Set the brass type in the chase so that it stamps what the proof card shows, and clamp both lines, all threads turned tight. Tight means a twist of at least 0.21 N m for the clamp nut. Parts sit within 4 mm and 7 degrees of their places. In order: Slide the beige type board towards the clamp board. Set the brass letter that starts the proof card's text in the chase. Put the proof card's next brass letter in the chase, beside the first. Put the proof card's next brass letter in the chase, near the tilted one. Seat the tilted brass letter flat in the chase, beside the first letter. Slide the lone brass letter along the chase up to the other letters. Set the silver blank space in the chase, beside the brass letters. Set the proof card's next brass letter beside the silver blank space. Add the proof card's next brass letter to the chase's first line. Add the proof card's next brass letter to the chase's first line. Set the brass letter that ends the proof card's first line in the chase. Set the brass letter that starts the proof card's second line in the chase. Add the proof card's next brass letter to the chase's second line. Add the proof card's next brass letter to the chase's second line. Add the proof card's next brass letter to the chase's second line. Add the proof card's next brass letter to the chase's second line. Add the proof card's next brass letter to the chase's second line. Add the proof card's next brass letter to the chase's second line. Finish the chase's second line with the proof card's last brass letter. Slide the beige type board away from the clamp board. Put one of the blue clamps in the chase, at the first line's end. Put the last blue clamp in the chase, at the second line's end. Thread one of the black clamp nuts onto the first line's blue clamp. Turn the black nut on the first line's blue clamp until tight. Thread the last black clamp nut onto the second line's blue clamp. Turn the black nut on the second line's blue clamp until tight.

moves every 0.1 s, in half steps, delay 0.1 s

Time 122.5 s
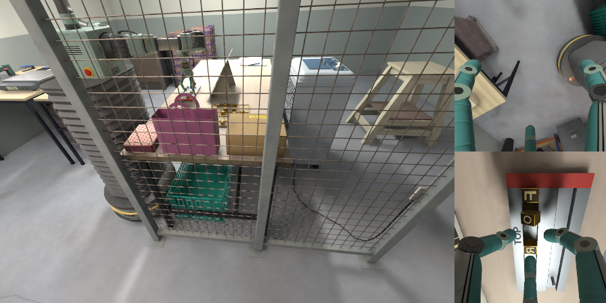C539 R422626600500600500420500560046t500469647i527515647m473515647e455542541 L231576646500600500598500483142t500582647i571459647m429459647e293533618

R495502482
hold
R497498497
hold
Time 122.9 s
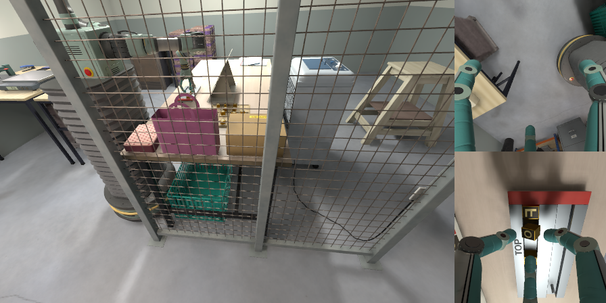C539 R422627597500600500420500560046t500469647i527515647m473515647e455543540 L231576646500600500598500483142t500582647i571459647m429459647e293533618

hold
R499506501
R497518506
R499528507
R499530507
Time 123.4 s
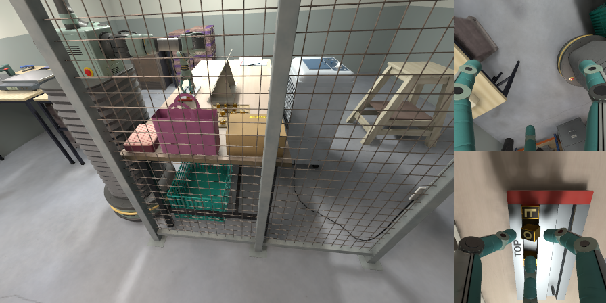C539 R422630597500600500420500560046t500469647i527515647m473515647e455544541 L231576646500600500598500483142t500582647i571459647m429459647e293533618

R500526506
R500520503
R503510500
R504502499
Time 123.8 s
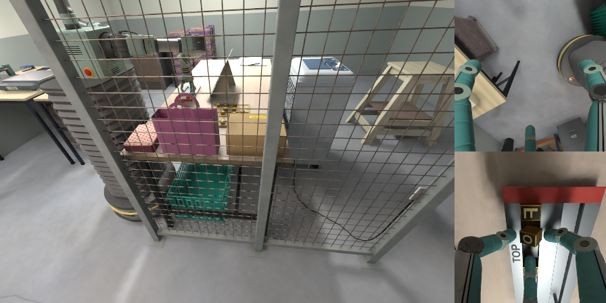C539 R422634598500600500420500560045t500469647i527515647m474515646e454546543 L231576646500600500598500483142t500582647i571459647m429459647e293533618

R506498497
R506498497
R506498497
Rm498501500
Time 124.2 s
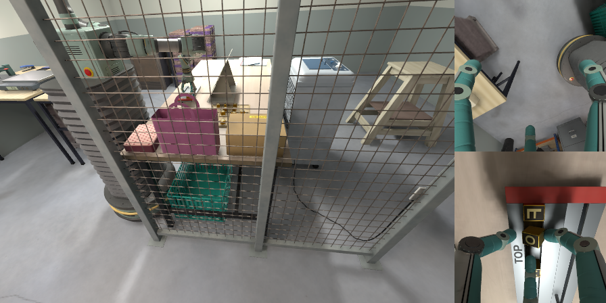C539 R423634598500600500420500560045t500469647i527515647m474515646e454546542 L231576646500600500598500483142t500582647i571459647m429459647e293533618

hold
hold
R496498496
R491498494m499500501
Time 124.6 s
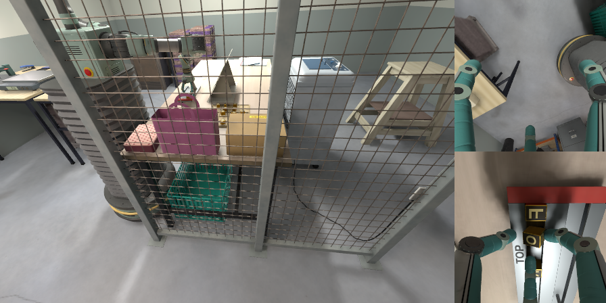C539 R424634598500600500420500560046t500469647i527516647m473516646e454546542 L231576646500600500598500483142t500582647i571459647m429459647e293533618

R487498493i501500500
R486498492m501500500
R489498492
hold
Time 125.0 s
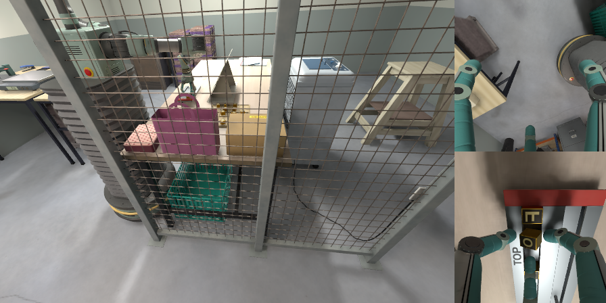C539 R422634597500600500420500560046t500469647i526515646m473516647e454546542 L231576646500600500598500483142t500582647i571459647m429459647e293533618

hold
hold
R501496504
R506496511i502501501e497494511
R509496511e497492511
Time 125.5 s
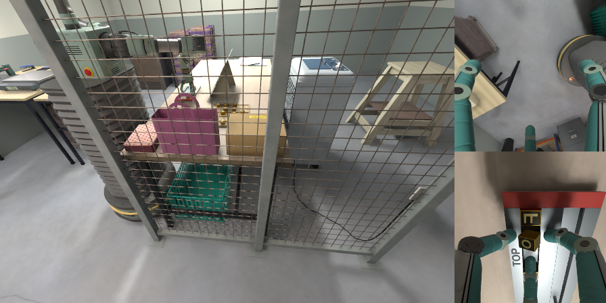C539 R422634597500600500420500560046t500469647i527515647m473516647e454546542 L231576646500600500598500483142t500582647i571459647m429459647e293533618

R511496505
R510496498
R508498497
R504498499
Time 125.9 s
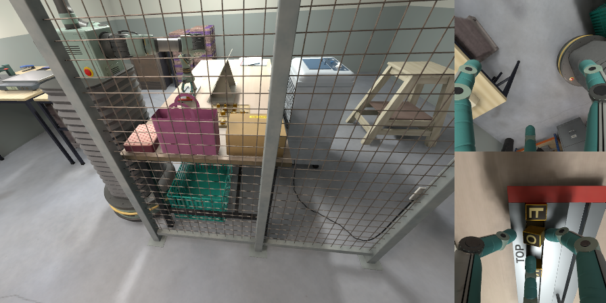C539 R424634598500600500420500560047t500469647i528516647m474516646e454545542 L231576646500600500598500483142t500582647i571459647m429459647e293533618

Ri499499499
hold
R497498497
R489496495m499500500
R479496490i498499500
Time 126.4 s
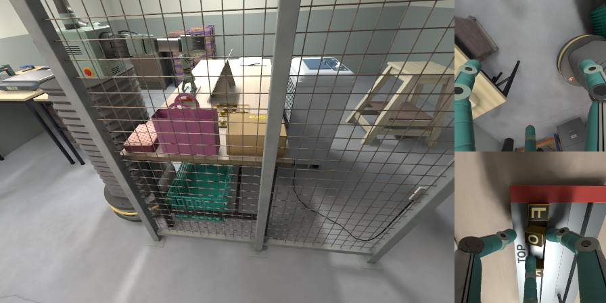C539 R424634598500600500420500560046t500469647i528516646m474516646e454545542 L231576646500600500598500483142t500582647i571459647m429459647e293533618

R479496490i499499500
hold
hold
hold
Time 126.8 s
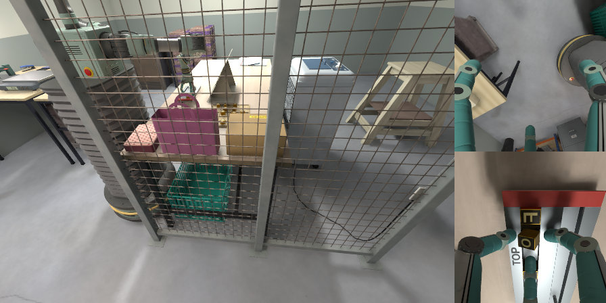C539 R422634597500600500420500560046t500469647i527515646m473516646e454545542 L231576646500600500598500483142t500582647i571459647m429459647e293533618

hold
R503490500
R506482500
R513470504
R514466505
R518470507
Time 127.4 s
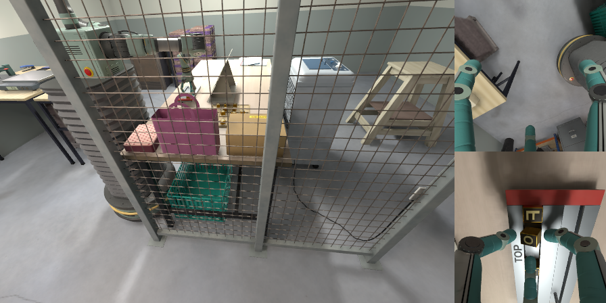C539 R423631598500600500420500560046t500469647i527515646m473516646e455544541 L231576646500600500598500483142t500582647i571459647m429459647e293533618

R518478504
R516488504
R508496500
R504502499
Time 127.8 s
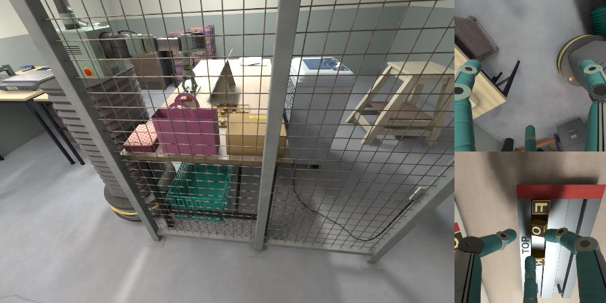C539 R426628599500600500420500560046t500469647i527515646m473516646e455543540 L231576646500600500598500483142t500582647i571459647m429459647e293533618

R500506497
R499506499
R496506499
R496506499
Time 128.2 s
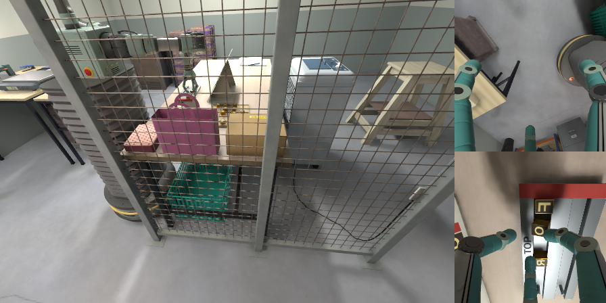C539 R427629599500600500420500560046t500469647i527515646m473516646e455543540 L231576646500600500598500483142t500582647i571459647m429459647e293533618

R496508499
Ri501502501
R499508499
R499508499i502503502
Ri502504503
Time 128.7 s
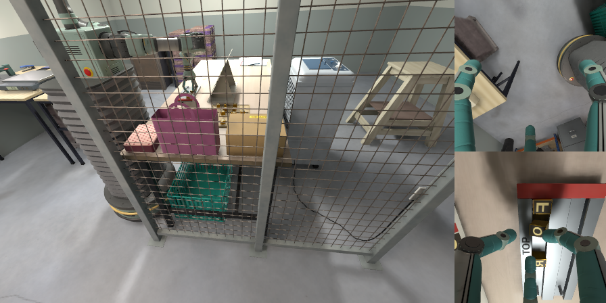C539 R426630599499600499420500560044t500469647i525513645m473516646e455543540 L231576646500600500598500483142t500582647i571459647m429459647e293533618

hold
R500508497501500499500i503505504
Ri503506504
Ri504507504
hold
Ri505508504
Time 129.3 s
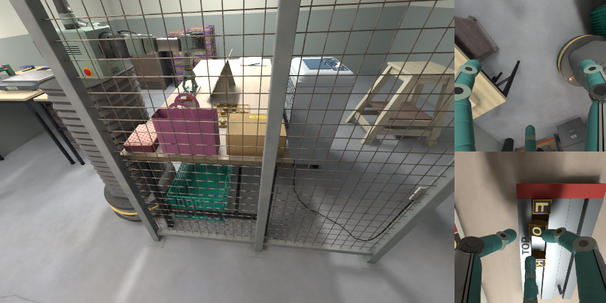C539 R426629599499600500420499560044t500469647i525513646m473516646e455543540 L231576646500600500598500483142t500582647i571459647m429459647e293533618

hold
R499508499i505509504
R496508499i506509504
R493508499i506510504
R493510499
R492510500i507512504
Ri508512504
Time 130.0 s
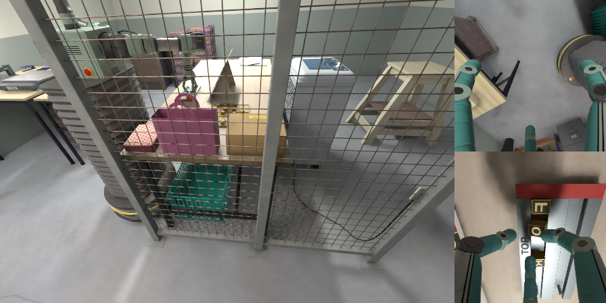C539 R426629599499600500420499560044t500469647i524512646m473516646e455544541 L231576646500600500598500483142t500582647i571459647m429459647e293533618

Ri509513504
Ri509514504
Ri505507502
Ri497495498
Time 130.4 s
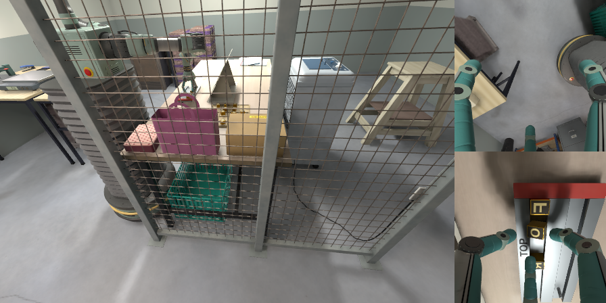C539 R425631599499600500420500560052t500469647i532524650m473516646e455544541 L231576646500600499598500483142t500582647i571459647m429459647e293533618

Ri495492497
Ri496493498
hold
hold
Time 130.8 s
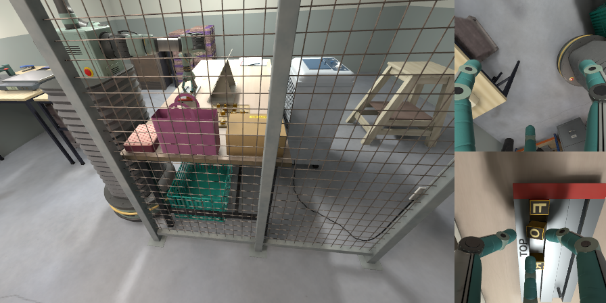C539 R425631599500600500420500560047t500469647i528516647m473516646e455544541 L231576646500600500598500483142t500582647i571459647m429459647e293533618

R490500493
R483502489
R480508486
R486512486
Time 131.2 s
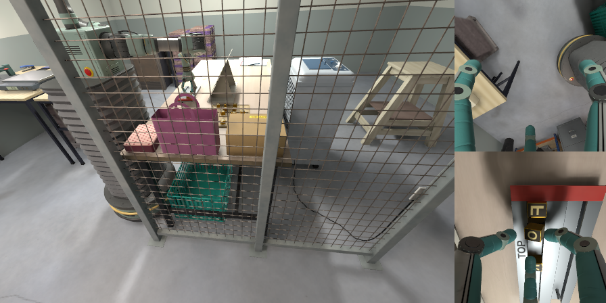C539 R423632598500600500420500560046t500469647i527516647m473516646e455545541 L231576646500600500598500483142t500582647i571459647m429459647e293533618

R490514490
R494510494
hold
R499500499
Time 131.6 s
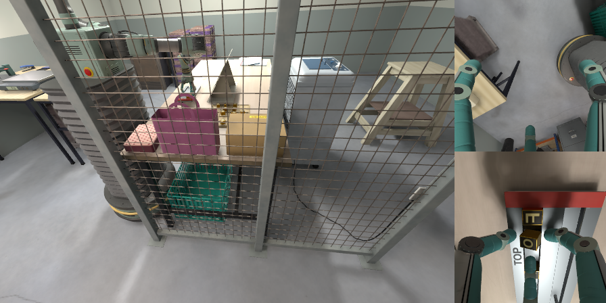C539 R422634597500600500420500560046t500469647i527515647m473516646e455546541 L231576646500600500598500483142t500582647i571459647m429459647e293533618

hold
Rt500508500i492496499m507496500
Rt500512500i489494499m510494500
Rt500512500i489494500m510494500
Rt500504500i493496500m510494500
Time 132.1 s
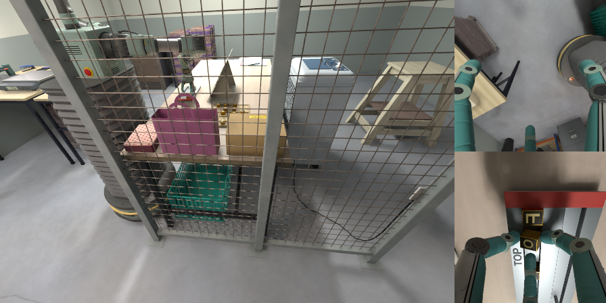C539 R423634597500600500420500560029t500477647i520512647m481511647e455546541 L231576646500600500598500483142t500582647i571459647m429459647e293533618

Rt500504498i495496497m503498498
Rt500509495i489493493m507496495
Rt500514493i484490490m510494492
Rt500512494i485489491
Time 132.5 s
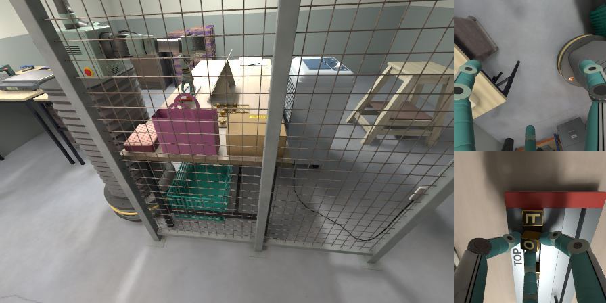C539 R422634597500600500420500560021t500479646i518513646m490506642e455546541 L231576646500600500598500483142t500582647i571459647m429459647e293533618

Rt500513495i485487492m507496497
Ri485486492m506497498
Rt500508497i490488494m501499500
Rt500509497m502499499
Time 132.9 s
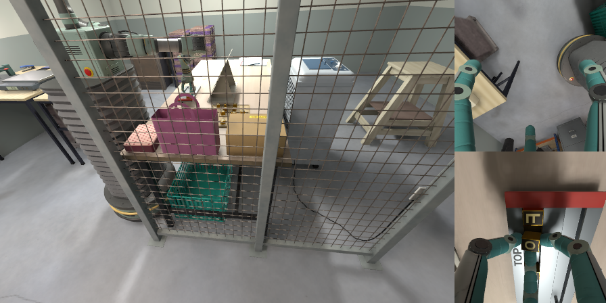C539 R422634597500600500420500560019t500480646i517513646m490506643e455546541 L231576646500600500598500483142t500582647i571459647m429459647e293533618

Rt500509497i491488494m501499499
Rm502499499
Ri491488494
R497494497
R497488497
R497478497i492487494
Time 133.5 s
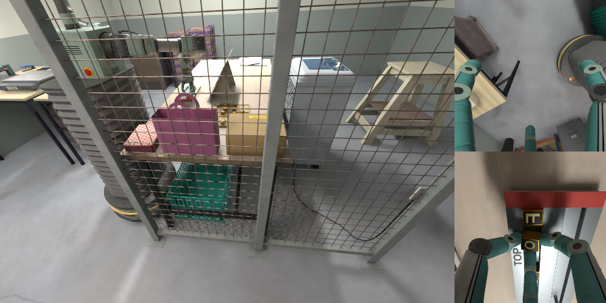C539 R422634597500600500420500560020t500479647i517513646m490506643e455546541 L231576646500600500598500483142t500582647i571459647m429459647e293533618

R501468499
R511466497
R524466495
R547476492t500511495i490486493m504499498
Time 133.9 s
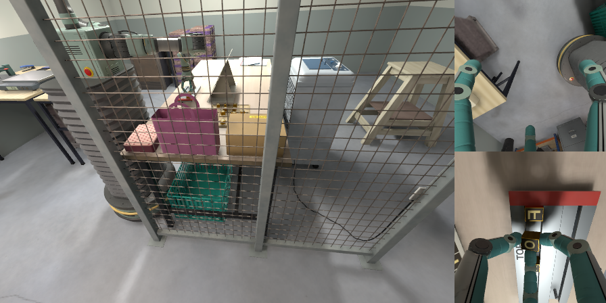C539 R424629596500600500420500560020t500479647i518512646m490506643e456544539 L231576646500600500598500483142t500582647i571459647m429459647e293533618

R566486489t500512495i488484492m505498498
R579496487t500513494i487484491m506497497
R578506486e505496477
R563512489
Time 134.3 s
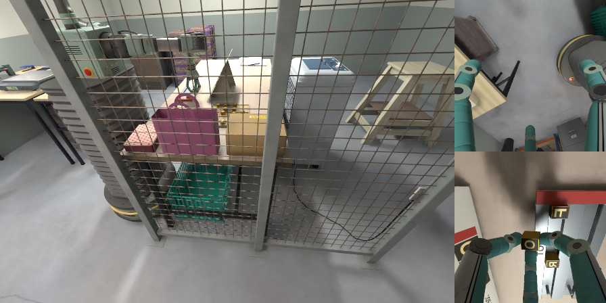C539 R436628595500600500420500560019t500479646i518512646m491506642e457543533 L231576646500600500598500483142t500582647i571459647m429459647e293533618

R547516492i487483490m504498497
R525512494
R510506496
hold
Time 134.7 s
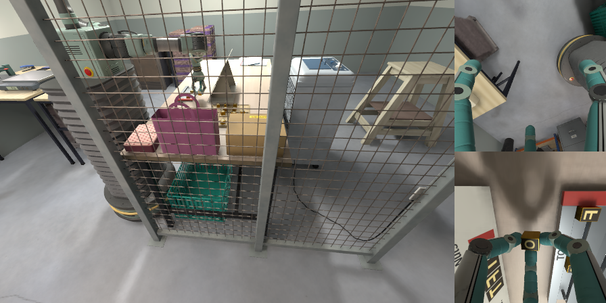C539 R443631594500600500420500560019t500479646i518511646m492506642e457543531 L231576646500600500598500483142t500582647i571459647m429459647e293533618

hold
hold
R499506499i487483491m503498499
R499518499
R497524500
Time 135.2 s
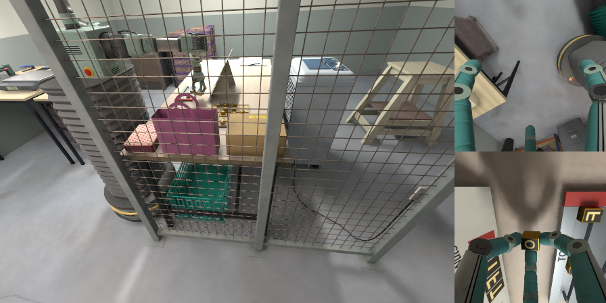C539 R443633594500600500420500560019t500479646i518511646m491506642e457543532 L231576646500600500598500483142t500582647i571459647m429459647e293533618

R496522499
R496516499
R497510497t500510496i490487493m502499499
Rt500503499i496496498m501500500
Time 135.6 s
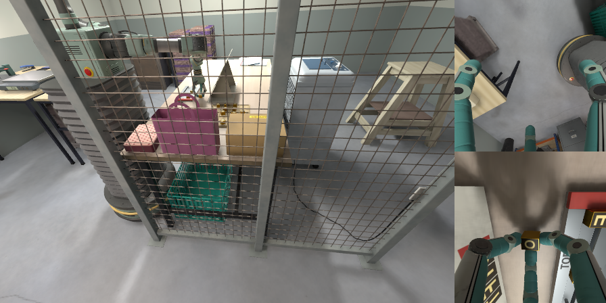C539 R443637594500600500420500560019t500479646i519511646m491506642e457545533 L231576646500600500598500483142t500582647i571459647m429459647e293533618

Rt500499500i501500500m499500500
Rt500498500i502501500m498501500
Rt500497500i503501500m497502500
Rt500496500i503502500m496502500
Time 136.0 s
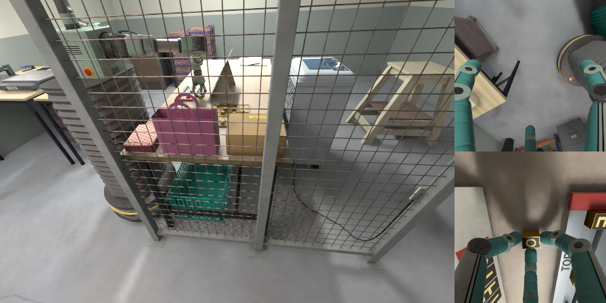C539 R443637594500600500420500560024t500476647i521513647m490507643e457545533 L231576646500600500598500483142t500582647i571459647m429459647e293533618

Rt500494500i505502500m489506502
Rt500496500i503501500m489506503
Rm490505503
Rm494503502
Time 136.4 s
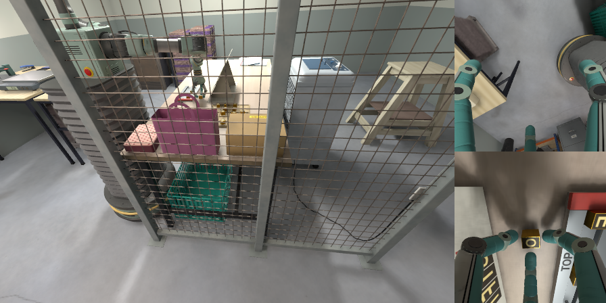C539 R443637594500600500420500560039t500471647i525514647m479513645e457545533 L231576646500600500598500483142t500582647i571459647m429459647e293533618

hold
R497496500m498501501
R496496501
hold
hold
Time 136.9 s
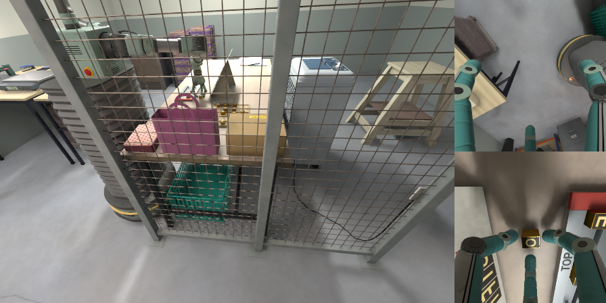C539 R442637594500600500420500560041t500471647i525514647m475515647e457545533 L231576646500600500598500483142t500582647i571459647m429459647e293533618

hold
R497500494500494500500
R496502493500490500500
R497502492
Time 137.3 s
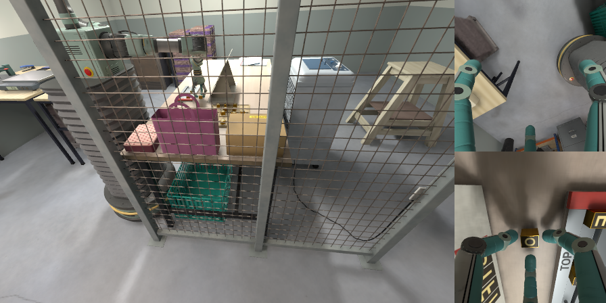C539 R442637594500600500419500558041t500471647i525514647m475515647e457545533 L231576646500600500598500483142t500582647i571459647m429459647e293533618

hold
hold
hold
Rt500509500i492496500m507495500
Rt500513500i489494500m511493500
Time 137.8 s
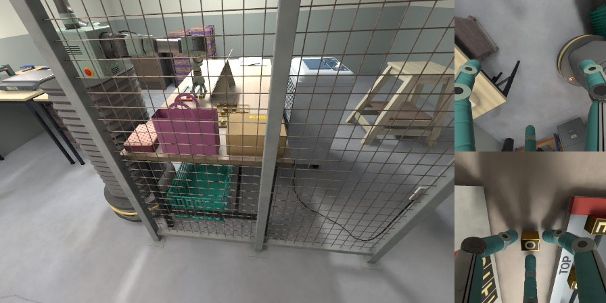C539 R442638594500600500418500557038t500473647i523514647m476514647e457545533 L231576646500600500598500483142t500582647i571459647m429459647e293533618

Rt500513500i489494500m511493500
Rt500502498i497497498m503498498
Rt500506495i490491492m507496494
Rt500513492i483487487m513493490
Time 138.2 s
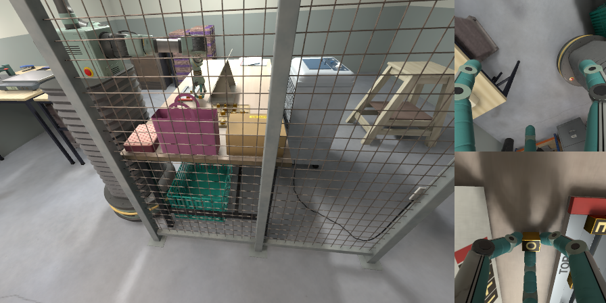C539 R442637594500600500418500557023t500479647i517512647m486508645e457545533 L231576646500600500598500483142t500582647i571459647m429459647e293533618

Rt500515492i483487489m513493491
Ri486487491m510495495
Rt500509496i492490495m503499499
Ri492489495
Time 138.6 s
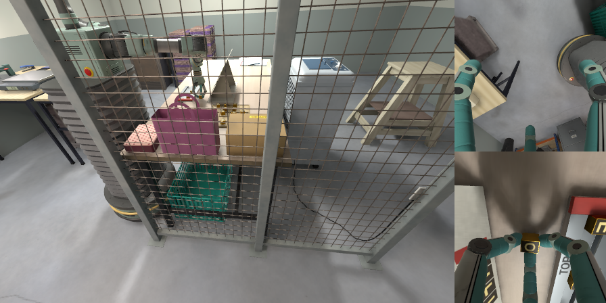C539 R442638594500600500418500557020t500479646i516512645m489506643e457545533 L231576646500600500598500483142t500582647i571459647m429459647e293533618

Ri492489495
Rm504498498
R497494500
R497486500
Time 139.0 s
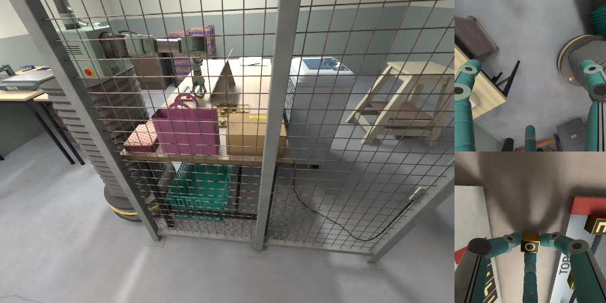C539 R442638594500600500418500557020t500479646i517512646m488507643e457545533 L231576646500600500598500483142t500582647i571459647m429459647e293533618

R497472500i492488494
R497452497
R494436497
R483436497t500511495i491487494m504497498
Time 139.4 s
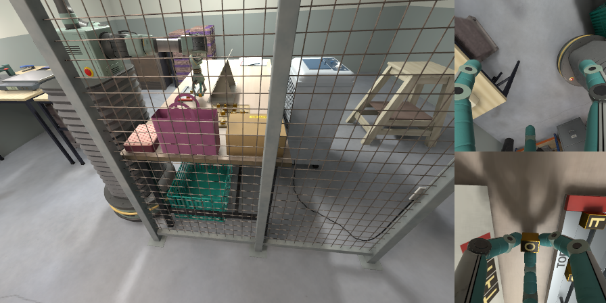C539 R442631594500600500418500557020t500479646i517511646m489507643e457543531 L231576646500600500598500483142t500582647i571459647m429459647e293533618

R466450498500502500500t500513494i489486492m506496496
R441470498t500514493i487485491m508495495
R421488498500504500500t500515493i486484490m508495495e495494531
R408500497500506500500
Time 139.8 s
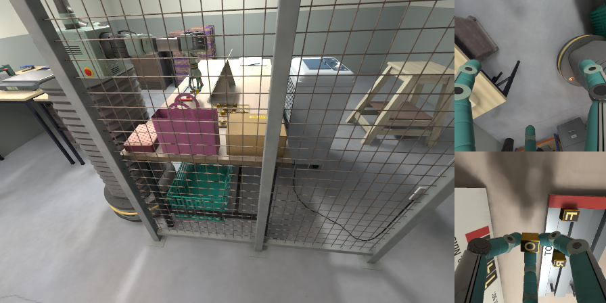C539 R434625593500600500418500558019t500479646i517511646m490506642e457541531 L231576646500600500598500483142t500582647i571459647m429459647e293533618

R414506497m507495496
R433506497500504500500
R456504496
R477502498
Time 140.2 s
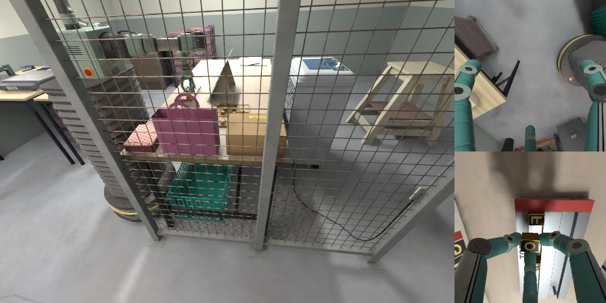C539 R422627593500600500420500560019t500479646i517511646m490506642e456542537 L231576646500600500598500483142t500582647i571459647m429459647e293533618

hold
hold
Ri487483490m506495497
hold
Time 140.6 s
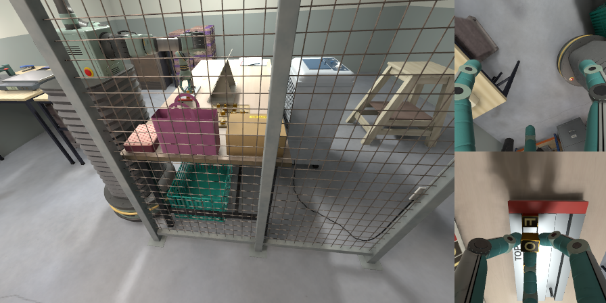C539 R421627593500600500420500560019t500479646i517511646m490506642e456542537 L231576646500600500598500483142t500582647i571459647m429459647e293533618

hold
R499504496500496500500
R497512494500490500500
R497522494500490500500
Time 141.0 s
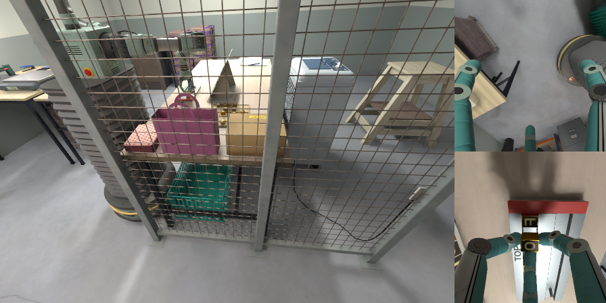C539 R421628593500600500419500558019t500479646i518510646m490506643e456543537 L231576646500600500598500483142t500582647i571459647m429459647e293533618

R496524496
R497524497
R497520497
R497512497
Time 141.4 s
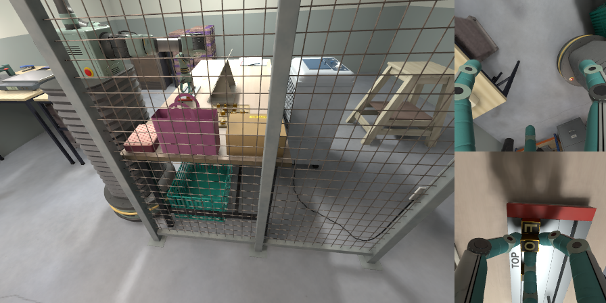C539 R421633593500600500417500556019t500479646i518510646m490506643e456545538 L231576646500600500598500483142t500582647i571459647m429459647e293533618

R496506496
R497502494i487483490m504496497
R497500492t500512495i490487493m503497498
Rt500504498i497495498m501499499
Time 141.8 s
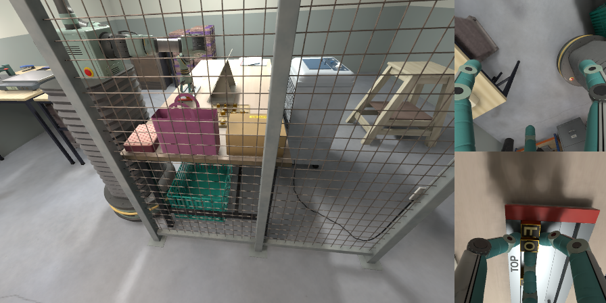C539 R421634592500600500417500556020t500478646i517510645m489505643e456545538 L231576646500600500598500483142t500582647i571459647m429459647e293533618

Rt500499500i501500500m500501500
Rt500498500i503500500m499501500
Rt500497500i503501500m498501500
hold
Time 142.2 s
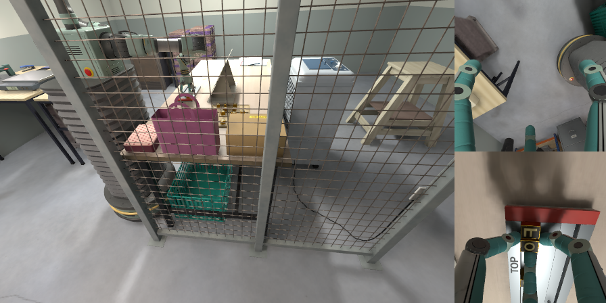C539 R421634592500600500417500556025t500476646i520512646m487507643e456545538 L231576646500600500598500483142t500582647i571459647m429459647e293533618

hold
Rt500501500
Rm501500499
Ri500499500
hold
Rm501499499
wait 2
R497488500m502499500
R499478504
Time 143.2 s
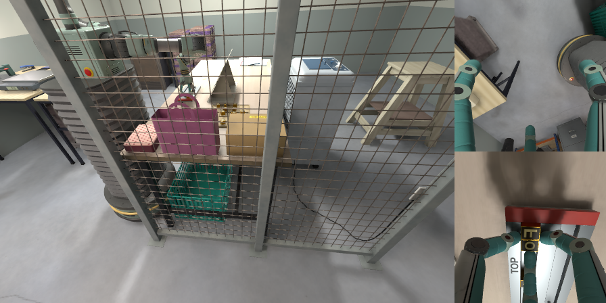C539 R421634592500600500417500556026t500476646i521512646m486507643e456545538 L231576646500600500598500483142t500582647i571459647m429459647e293533618

R500466511500506500500
R502462521500510500500m500501500
R503468542500510500500t500499500i501501500m494504502
R507476565i501501501m492505503
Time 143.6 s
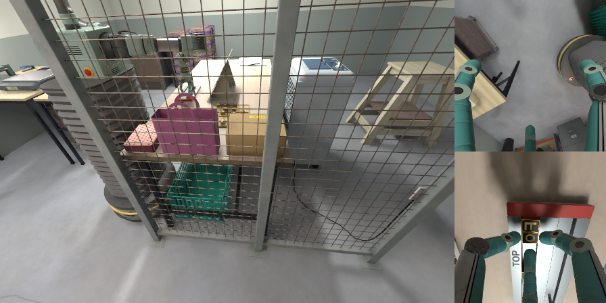C539 R421630594499600500419499559025t500476646i521512646m487507643e455543539 L231576646500600500598500483142t500582647i571459647m429459647e293533618

R508488583i502501501m492504503
R510494588t500499500m495503502
R508500572m497502501e473502568
R505502552
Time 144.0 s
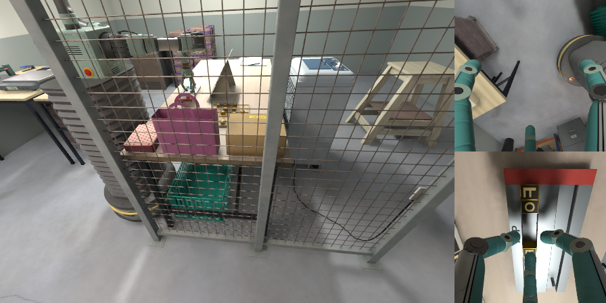C539 R423628608499600500420500560034t500474646i522513647m479512646e452544550 L231576646500600500598500483142t500582647i571459647m429459647e293533618

R502500527
hold
hold
hold
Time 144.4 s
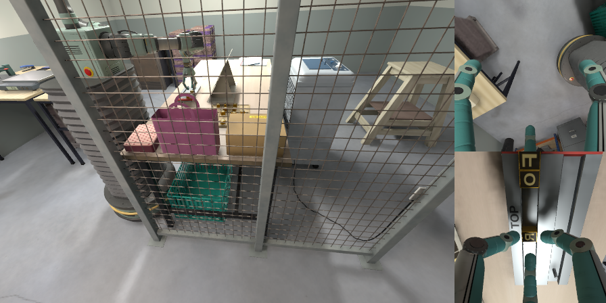C539 R423628613499600500420500560035t500474646i522513647m478513646e450543552 L231576646500600500598500483142t500582647i571459647m429459647e293533618

hold
R499508501
R500518506
R501526504
